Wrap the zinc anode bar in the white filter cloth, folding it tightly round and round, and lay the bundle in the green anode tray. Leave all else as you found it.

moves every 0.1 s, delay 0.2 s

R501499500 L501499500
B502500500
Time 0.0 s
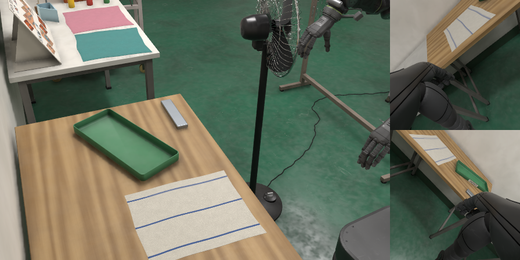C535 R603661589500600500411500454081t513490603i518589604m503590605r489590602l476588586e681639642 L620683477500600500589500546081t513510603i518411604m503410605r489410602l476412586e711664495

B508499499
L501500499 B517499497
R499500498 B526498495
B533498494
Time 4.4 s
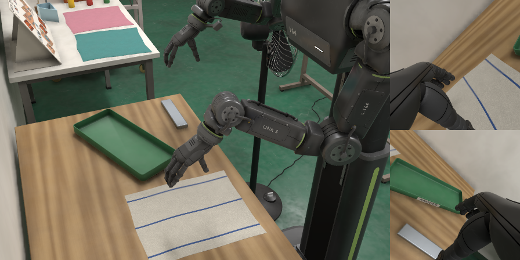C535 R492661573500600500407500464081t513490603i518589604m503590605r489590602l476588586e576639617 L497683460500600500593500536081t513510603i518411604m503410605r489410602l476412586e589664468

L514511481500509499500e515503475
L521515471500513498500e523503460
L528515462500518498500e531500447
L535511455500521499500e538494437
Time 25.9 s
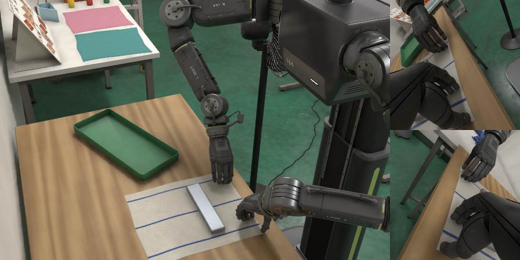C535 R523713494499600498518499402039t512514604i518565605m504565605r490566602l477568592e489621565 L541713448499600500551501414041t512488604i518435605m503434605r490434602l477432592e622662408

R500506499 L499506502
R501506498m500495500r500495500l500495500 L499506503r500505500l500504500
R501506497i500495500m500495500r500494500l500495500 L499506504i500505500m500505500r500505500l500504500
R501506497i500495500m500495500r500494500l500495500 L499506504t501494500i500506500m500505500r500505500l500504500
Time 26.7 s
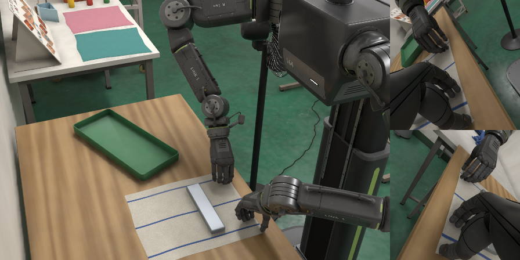C535 R523713492499600499518499402036t511509604i517558605m503558605r490555603l476558592e489621564 L540713449499600501551501414037t511491604i518441605m503442605r490444602l477441592e621663408

R502506497i500496500m500495500r500494500l501494500 L499506504i500506500m500505500r500505500l500506500
R502506497i500496500m500495500r500494500l501494500 L500506504i500505500m500505500r500505500l500506500
R502505497i501496500m500495500r500494499l500494500 L500505504t501496500i500505500m500505500r500505500l500506500
R502505498t501505500i501496500m500495500r500494499l500494500 L500505504i500505500m500505500r500506500l500506500
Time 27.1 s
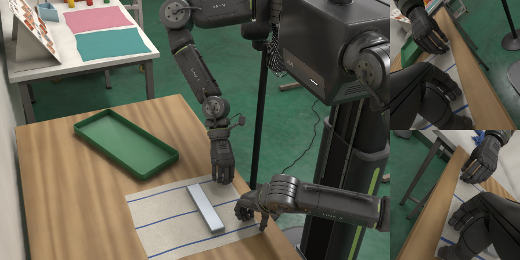C535 R524713491499600498518498402033t511506604i517552605m503552605r490547603l477551592e489622563 L539713451498600501551502414033t511494604i517447605m503448605r490450602l477447592e620664409

R502504499i500496500m500495500r500494500l500494500 L501504502i501505500m500505500r500506500l500506500
Ri500497500m500495500l500494500 Li501505500m500505500r500506500l500506500
Ri500496500m500495500r500497500l500495500 Li500505500m500505500r500506500l501506500
Ri500496500m501500500 L502504500i500506500m500505500
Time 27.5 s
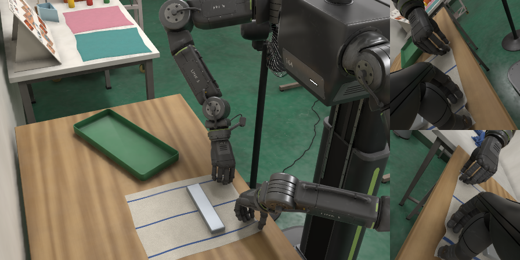C535 R524713489499600498518498402028t511507604i517548605m503547605r490540602l477544592e489622562 L539713452498600501551502414027t511492604i517453605m503454605r490457603l476455592e620664409

R501504502i500496500m500501500 Lt501489500i500504499m500502499r500502499
Rt501506501m500499500r500501500l501500500 Lt502478497i499509496m500505498
R501503502t501516499i500494498m500496499l500502500 Lt503468493i499513494m501508497
Rt503527495i499490495m500492497l500501500 L501503501t504467491i499511495m501509497
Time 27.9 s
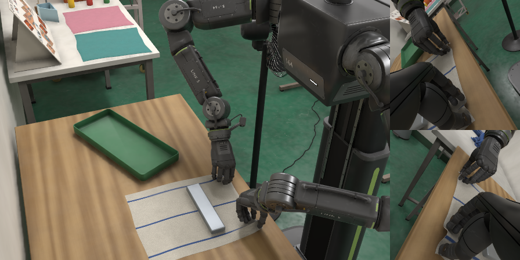C535 R524713489499600498518498402023t512510604i517545606m503547605r490538602l476540592e489622562 L539713452498600501551502414018t512489604i517460605m503457605r490462602l477460592e620664409

Rt504534490i499485493m501490496r500499500l500499500 L500501501t503476492i499509495m501508497
R500501501t503526491i499488495m501492497 Lt503477492i500510495m500506498
R500499501t502519493 L501499501t503478491
R501498501t503519493i499487495m500493498 L501498501t503477491
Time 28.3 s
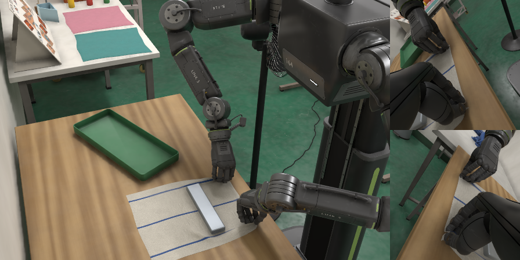C535 R524713490500600498518498402000t513528602i517539603m504539603r490539602l477540592e489622562 L539713451499600501551502414000t512473603i517464603m504464603r489462602l477460592e620664409

R501497501t503520492i498487494 L501497501
R500493501t503521492i498486493m500492497 L500493500
R498487500t503523491 L498487499
R495483499 L495483498i498513493
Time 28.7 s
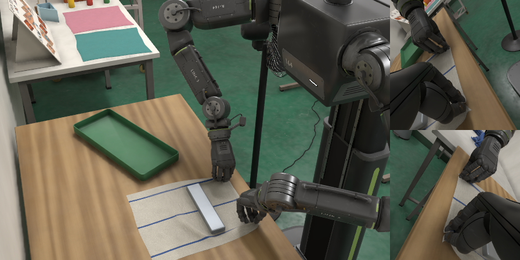C535 R524712489500600498518498402000t513528603i518538604m505538604r490538602l477539592e489622562 L539713452499600502551502414000t512472603i517463604m506464604r489462602l477460592e620664409

R494481498t503523490 L494481498
R495484499 L495484499
hold
hold
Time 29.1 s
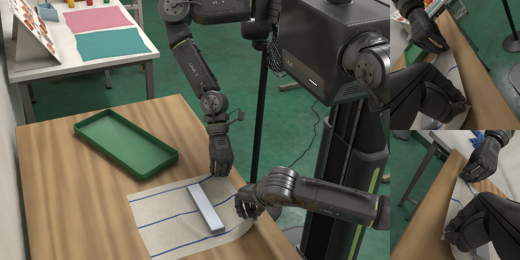C535 R522707489500600498518498402000t513530603i518538604m503536604r490538602l477539592e488617562 L537707451499600502551502414000t512472603i518463604m506464604r489462602l477460592e619663408

hold
hold
hold
hold
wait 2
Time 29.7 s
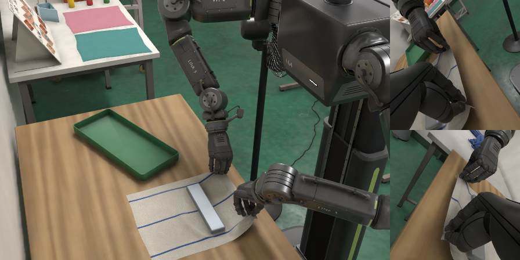C535 R522705489500600498518498402000t513530603i518539604m503537604r490538602l477539592e488614562 L537705451499600502551502414000t512471603i518463604m506464604r489462602l477460592e618663407

hold
hold
Lt503478490
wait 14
Lt503478491
hold
hold
hold
hold
hold
hold
hold
hold
hold
R499498500 L500498500
R494493498 L494493498
R486488496 L486488495
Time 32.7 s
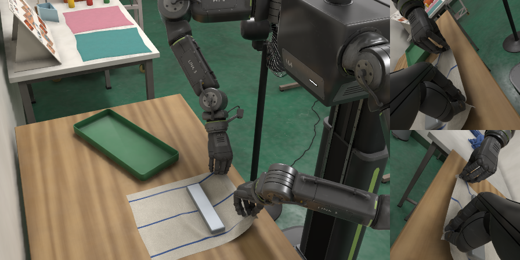C535 R522705489500600498518498402000t513530603i518539604m503537604r490538602l477539592e488614562 L537706451499600502551502414000t513471603i518462604m506464604r489462602l477460592e618663407

R478484493 L478483491e475496491
R472483491 L472482489e469491486
R468485489 L468483487e465489486
R466488488 L465487486e464489489
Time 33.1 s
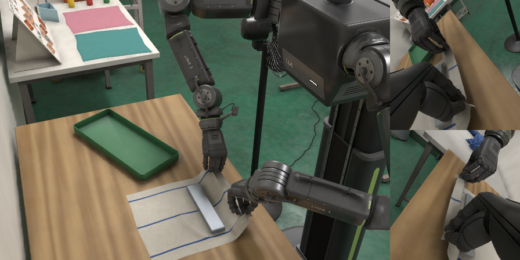C535 R517701487500600498518498402000t513530603i518539604m503536604r490538602l477539592e488609561 L532702449499600502551502414000t513471603i518462604m506464604r489462602l477460592e614663406

R464493488 L464493486500500500500e464492493
R464499487 L463498486e465497499
R467508488 L466507487
R470516489 L469515489
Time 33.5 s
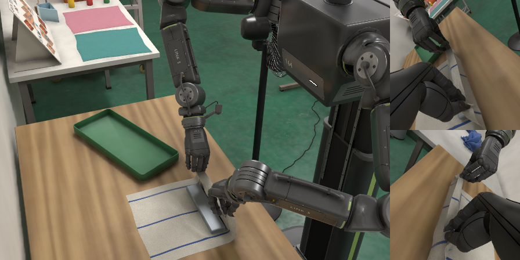C535 R505698483500600498518498402000t513530603i518539604m503537604r490538602l477539592e489600556 L519698444499600502551502414000t513471603i518462604m506464604r489462602l477460592e602659402

R476522492 L476523492
R482525495 L482526494
R489524497 L488525496t503478490
R493521498 L492521498
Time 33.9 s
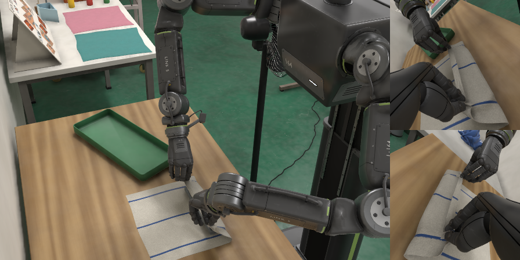C535 R494704479500600498518498402000t513530603i518539604m503536604r490538602l477539592e489601549 L509704440500600502551502414000t513471604i518462604m505464604r489462602l477460592e592661404

R497513499 L496514499
hold
R500505501
R500505501
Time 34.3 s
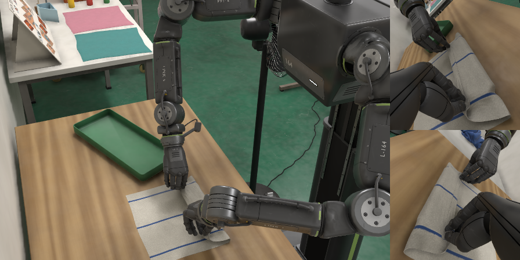C535 R492709478500600498518498402000t512530603i518538604m503536604r490538602l477539592e489608546 L506710439499600502551502414000t513471604i518462604m506464604r489462602l477460592e589663407

hold
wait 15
R500505503l500501500 L501501500t502478491
R499505504t503516494i499493496m501499498r499505501l498506501 L501501499t501484494i498507496m498501498r499495501l498496501
R499505505t501500499i500510501m500514501r499514501l497517502 L502501497t500500499i500490502m498489501r499485502l497486502
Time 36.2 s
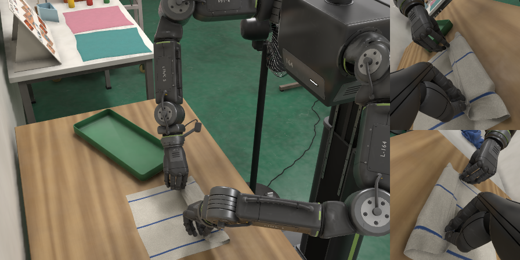C535 R492709478500600498518498402000t512530603i518538604m503537605r490538602l477539592e489608546 L506710439499600502551502414000t513471603i518462604m506463604r489462602l477460592e589663407

R498505507t501486501i501522502m499525502r499523500l499526500 L502501496t500514501i501478502m499477502r500473502l499476500
R498504507t501481502i501523502m500522501r500520500l501519499 L502500496t500518502i502475501m499476501r499478500l501476499
R498500507t500483501i500522501m501512499r501512499 L502496497m500485500r501487499l502485498
R500489505t500492501i499520499m501508499r501508499l502505499 L502487497t500507500i500491499m500490499r501495498
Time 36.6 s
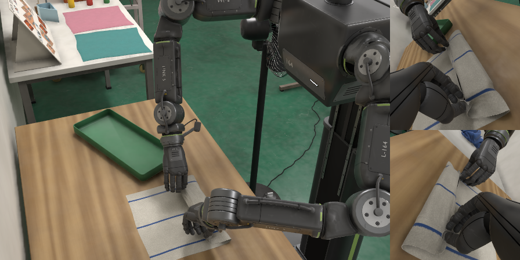C535 R491710479500600498518498402014t513524603i518546604m502554606r488555603l474559594e489608547 L507711437499600502551502414016t513476604i517448606m504448606r489442604l475442594e589663407

R498478503t500498500 L500478497
R487475498i500503500e502480498 L489474494m500497500e486486491
R472477493i500496501e502486493 L475477488e472484494
R457485488e502498488 L459485483e458482499
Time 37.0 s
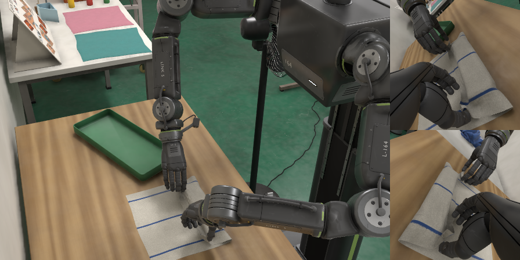C535 R490706480500600498518498402043t513513604i517571605m503565605r489566602l477567592e489605549 L506706436499600502551502414040t512487604i518434605m504435605r489434602l477432592e590662406

R447493484i500497500e502511484 L449493480e449483507
R444498482i500498500e502524483 L445497480e444485514
R447499483e502532484 L448499481e444483517
R457499486e503533487 L457499484e452481516
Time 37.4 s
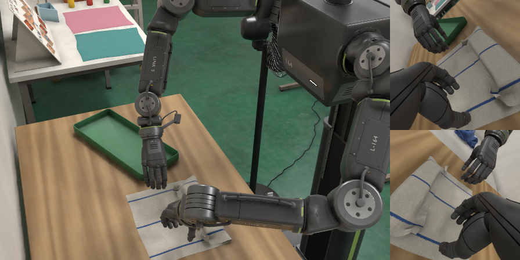C535 R475701475500600498518498402041t513513604i517566605m503566605r490566602l477567592e490603546 L492702430500600502551502414040t513487604i518434605m504434605r489434602l477432592e578656405

R468499490e503529490 L468499488
R481499495 L482498493
L492499498
L499499500
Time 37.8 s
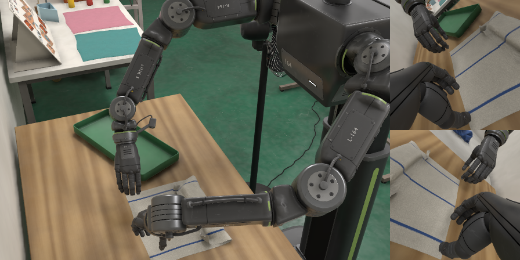C535 R461701470500600498518498402040t513513604i517565605m503566605r490566602l477567592e490612541 L478702424500600502551502414040t513487604i518434605m504434605r489434602l477432592e562650410

hold
hold
R501500501
R501501501 L501501501
R502507500 L503507501
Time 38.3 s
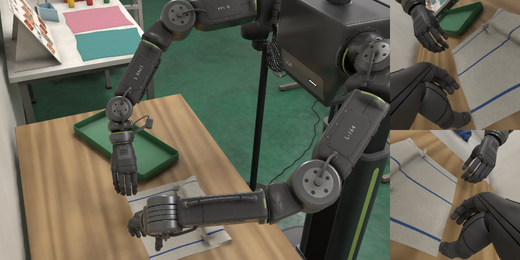C535 R459701470500600498518498402040t513513604i517565605m503566605r490566602l477567592e491614540 L476701424499600502551502414040t513487604i518434605m504434605r489434602l477432592e559649411

R503515500e502520498 L505514501
R504523500e503529498 L506521500
R504527500500500499500e506533497 L506525500
R503524501e506529496 L505523500499500500500
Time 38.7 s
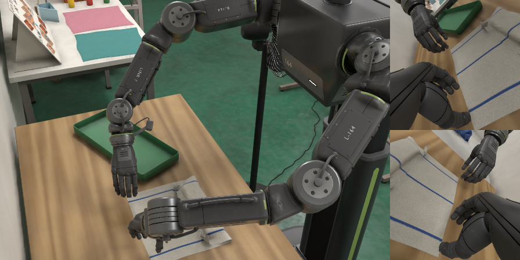C535 R459703470500600498518498402040t513513604i517565605m503566605r490566602l477567592e491617540 L477704424499600502551502414040t513487604i518434605m504434605r489434602l477432592e560650411

R502519501500500500500e506524496 L503518501
R502513501e505518497 L502513501
R501510501e505515497 L501509501
Re504512497 L501506501
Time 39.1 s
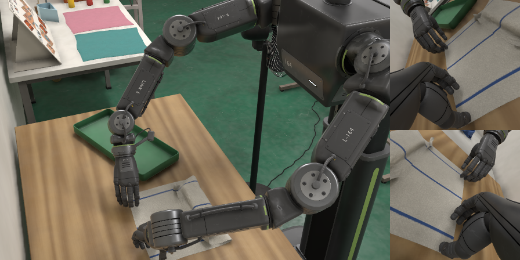C535 R460712470501600498518498402040t513513604i517565605m503566605r490566602l477567592e492626540 L478712424499600501551501414040t513487604i518434605m504434605r489434602l477432592e560652413

R501507501
hold
hold
R501507499t500502501i500497500m500497500r500497500l500499500 L500506501t501497500i500503500m500502500r500503500l500502500
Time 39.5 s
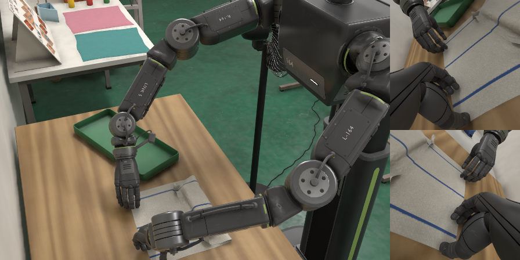C535 R460713470500600498518498402040t512513604i517566605m503566605r490566602l477567592e493628539 L478713424499600501551501414040t512487604i518434605m504435605r489434602l477432592e558652415

R502507498t500505501i500495500m500495500r500495500l500497500 L500506503t501495500i500505500m500505500r500505500l500504500
R502507497t500505500i500495500 L499506504l500504500
R502507497i500495500m500495500r500495500l500497500e502510500 L499506504i500505500m500504500r500505500l500504500
R502507497t501501500i500494500m500495500r500495500l500497500e502511501 L499506504i500505500m500504500r500505500l500505500
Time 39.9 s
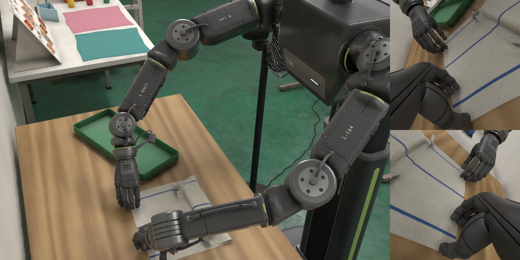C535 R460713469500600499518499402039t512512604i517564605m503564605r490564602l477566592e493629538 L478713424499600501551501414040t512488604i518436605m504436605r490436602l477434592e558652415

R503507497i500495500m500495500r500495500l500497500e502511501 L499506504i500505500m500504500r500505500
R503507497i500494500m500495500r500495500l500496500e503509500 L499506505t501499500m500504500r500505500l500505500
R503507497t501502500i500494500m500495500r500495500l500496500e503509499 L499506505i500505500m500504500r500505500l500505500
R503507497t501502500i500495500m500495500r500495500l500496500 L500506505i500504500m500504500r500505500l500505500
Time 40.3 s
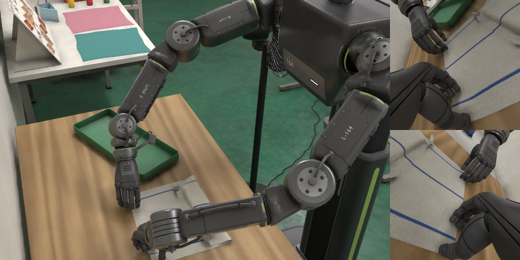C535 R461713468500600499518499402036t512510604i517559605m503558605r490558602l477562592e494630538 L478713425499600500551501414035t512488604i518441605m504441605r490442602l476439592e558653415

R503507497i500494500m500495500r500495500l500495500 L500506505i500504500m500504500r500505500l500506500
R503506497i501495500m500495500r500495500l500495500 L500506504t501497500i500504500m500504500r500505500l500506500
R504506498i501495500m500495500r500495500l500494500 L500505504m500504501r500505500l501506500
R503505499i500495500m500495500r500495500l500494500 Li500503501m500503501r500505500l501506500
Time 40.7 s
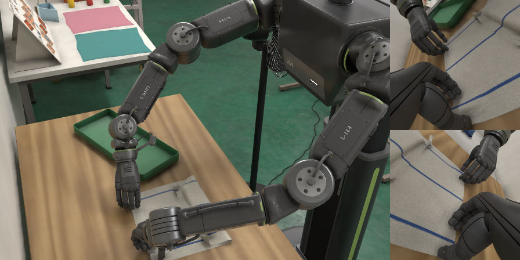C535 R461713466500600498518498402033t511506604i517553605m503552605r490552602l477557592e494631538 L477713427499600501551501414033t511492604i517446605m504447605r490448602l476446592e557653416

Ri500495500m500495500r500495500l500494500 L501504502i500503501m500504501r500505500l500506500
Ri500495500m500495500r500495500l500494500 Li500503501m500504501r500505500l500506500
Ri500494500m500495500r500495500l500494500 L502504500i501504500m500504500r500505500l500506500
Ri500500499m500494500r500495500l500494499 Li501505500m500505500r500505500l500505500
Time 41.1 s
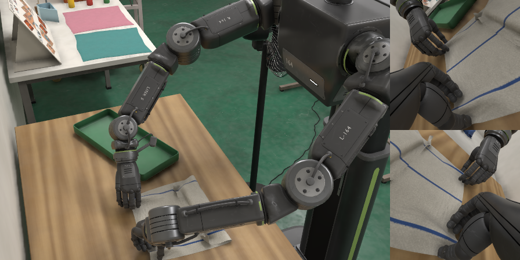C535 R461713465500600498518498402026t511507604i517547606m503546605r489546602l476550592e494631537 L477713428499600501551501414026t512491604i517451605m504452605r489454602l477453592e557653416

Rt501510500i500496499m501498499r500496500l501494499 Li500506500m499500500r500505500
R501504503t502521497i499491497m501496498r500497500 Li500506499m500499500
Rt503530493i499486495m501493496 L502504499i500507498
Rt503530491i499485493m501490496 L502503499t501484499i499506498m500505499
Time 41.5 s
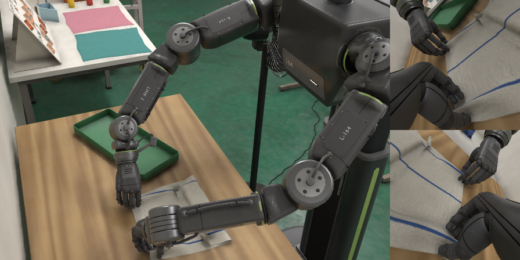C535 R462713465500600498518498402021t512510604i518544605m503543606r489540602l476542592e494631537 L476713428498600501551502414021t512489604i518455606m503454606r489460602l476459592e557653416

R501502502i499488494m501489497 L502502499t502475495i499508496m500508497
R501500503t502519493 L502501499500500500500t503468491i498511494m501511496
R501500504t502520492i499486492m499490496 L502500499t502477492i499510495m501512496
R501499503t502522492i498486493 L502497500
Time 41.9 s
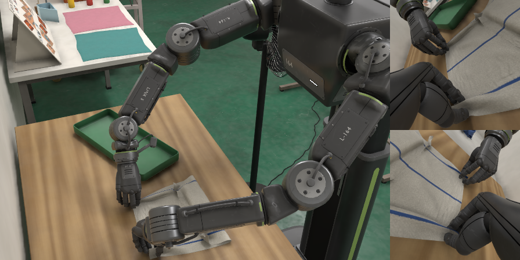C535 R462713465500600498518498402000t513527602i517539604m505540605r489538602l477540591e494631538 L477713428499600501550502414005t513476603i517464603m503453605r489462602l477460592e558653416

R501497503 L502495500t503480492i497514493m500509497
R503491503 L504490500t503478491m501510496
R506485503e495490511 L506484502m501509497
R507480504t502522491 L508481503t504477491m502508497
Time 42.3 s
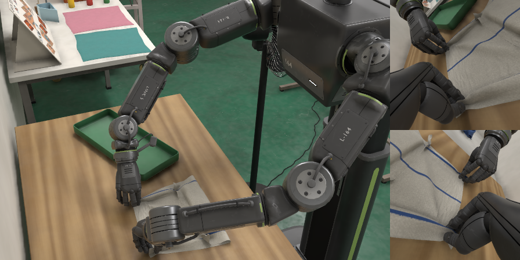C535 R462713466500600498518498402000t513527603i517539604m505539605r489538602l477540591e494630538 L477713428499600501550502414000t512472603i517461604m503460604r489462602l477460592e558653415

R508480504 L508481503
R506486503 L506487502
R503493502 Lt504477491
hold
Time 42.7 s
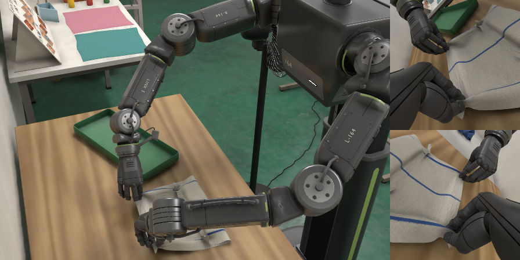C535 R464707466500600498518498402000t513528603i517539604m505539606r489538602l477540591e491625543 L479707428499600501551502414000t512471603i518462604m503462605r489462602l477460592e562653412

Lt504477490
L501499501
hold
R505495503 L505495502
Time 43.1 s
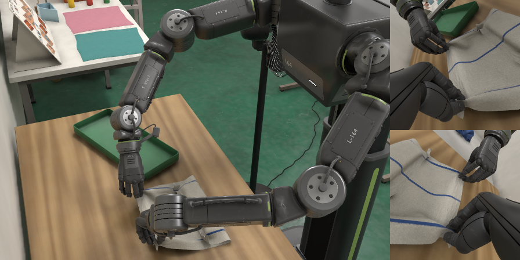C535 R464706466500600498518498402000t513528603i517539604m505539606r489538602l477540591e491623543 L479706429499600501550502414000t511470603i518461604m502462606r489462602l477460592e562652411

R510488505 L510488504
R518478508 L518479506
R526470512 L527471509
R534465515 L535467512
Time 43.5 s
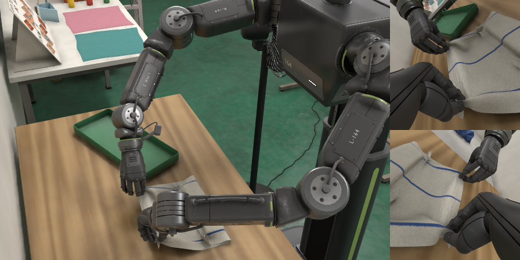C535 R466703467500600498518498402000t513528603i517539605m505539606r489538602l477540591e490621544 L481703429499600501551502414000t511470603i518461604m502462606r489462602l477460592e564652410

R540466518 L540468515
R545471519 L544472516e535491478
R548477520i498485492 L547477517
R550483520 L549483518
